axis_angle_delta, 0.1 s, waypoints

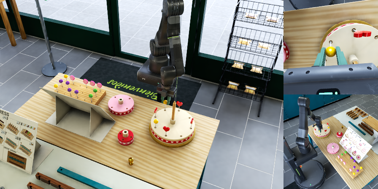R 388 185 137, 1 0 -100, 1 100 0, 27. Base. Camera 1646 633 1346, -68 -33 -65, -43 90 -1

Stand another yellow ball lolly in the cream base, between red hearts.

position: 0.0 0.0 -1.7; rotation: 0.13 0.60 -0.79 0.4; gripper: 0.0
base: 0.0 -0.1 0.0
